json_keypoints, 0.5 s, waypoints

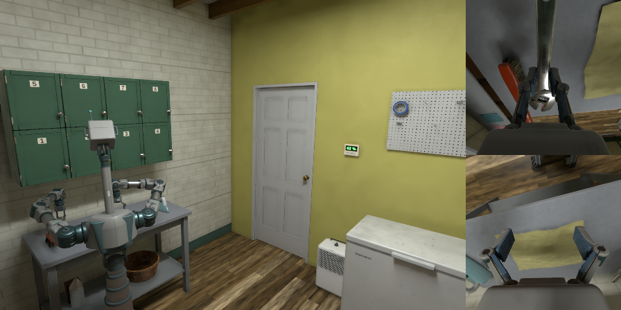R 368 -106 208, 0 0 -100, 0 100 0, 96. L 656 234 127, 0 0 -100, 0 -100 0, 22. Base. Camera -1666 288 1000, 80 -57 -19, -58 -81 0
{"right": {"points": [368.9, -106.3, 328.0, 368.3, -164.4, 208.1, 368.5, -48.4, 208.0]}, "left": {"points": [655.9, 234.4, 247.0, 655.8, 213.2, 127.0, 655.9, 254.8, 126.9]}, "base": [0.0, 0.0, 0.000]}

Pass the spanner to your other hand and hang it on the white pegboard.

{"right": {"points": [390.9, -112.6, 330.3, 363.8, -159.5, 209.5, 380.9, -49.0, 214.6]}, "left": {"points": [643.0, 232.0, 254.5, 644.7, 212.0, 135.8, 645.2, 232.3, 134.1]}, "base": [0.0, 0.1, 0.000]}
